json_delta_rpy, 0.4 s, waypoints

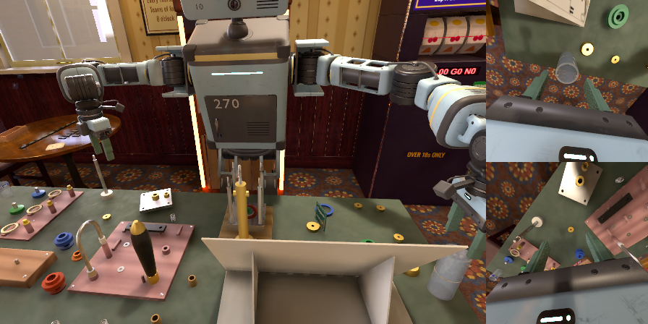R 347 -419 994, 0 -1 -100, 53 85 -1, 70. L 588 524 926, 1 1 -100, -100 2 0, 68. Base. Camera 1042 137 1346, -87 -13 -47, -12 99 -5

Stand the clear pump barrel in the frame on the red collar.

{"right": {"position": {"x": -0.3, "y": -0.1, "z": -0.3}}, "left": {"position": {"x": -1.0, "y": 3.4, "z": -54.2}, "rotation": {"roll": -0.6, "pitch": 0.1, "yaw": 0.4}}}
